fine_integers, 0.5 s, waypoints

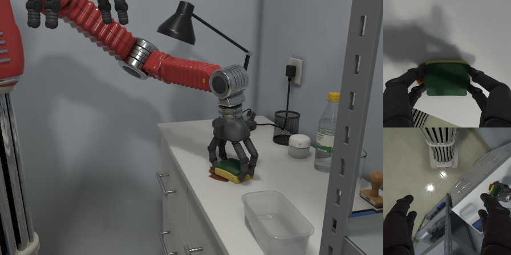R 395 49 412, 0 0 -100, 0 100 0, 126, tips 18 -74 147, 18 74 147, -18 74 147, -18 -74 147. L 489 440 24, 4 10 -99, 94 -33 1, 75, tips 18 46 146, 18 -45 147, -18 -45 147, -18 45 147. Camera 838 -370 424, -48 82 -31, 86 51 0
39537,4909,41194,6,-31396,-3,12610,1842,-7382,14668,1842,7364,14674,-1842,7364,14674,-1842,-7364,14674,48946,43992,2442,-25100,-17878,-1398,7458,1848,4551,14646,1842,-4507,14670,-1842,-4483,14682,-1842,4496,14665

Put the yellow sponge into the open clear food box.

39593,4939,41178,5,-31404,-6,12610,1842,-7381,14669,1842,7362,14675,-1842,7362,14674,-1842,-7362,14674,45309,39198,2215,-25121,-17863,-1291,5994,1842,4206,14650,1842,-3976,14665,-1842,-4031,14684,-1842,4005,14664
